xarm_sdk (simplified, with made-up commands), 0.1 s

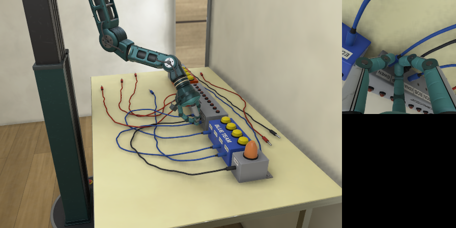R 425 -241 826, 29 2 -96, -20 98 -4, 6, tips 0 -17 152, 8 4 148, -7 4 150. Base. Camera 125 -1321 1417, 17 88 -45, 98 -19 -1
arm.set_servo_cartesian([425.0, -240.7, 826.3, -177.7, 16.5, -168.0])
arm.set_gripper_position(32)
arm.move_thumb(0.0, -16.9, 152.4)
arm.move_index(7.6, 4.4, 148.3)
arm.move_middle(-6.6, 3.8, 149.9)
base.move(0.0, 0.0, 0.0)

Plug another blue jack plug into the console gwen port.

arm.set_servo_cartesian([452.9, -242.4, 831.9, -176.8, 17.6, -167.2])
arm.set_gripper_position(136)
arm.move_thumb(0.0, 14.5, 132.6)
arm.move_index(-18.3, -10.1, 126.0)
arm.move_middle(21.1, -12.0, 124.0)
base.move(0.2, 0.0, 0.0)
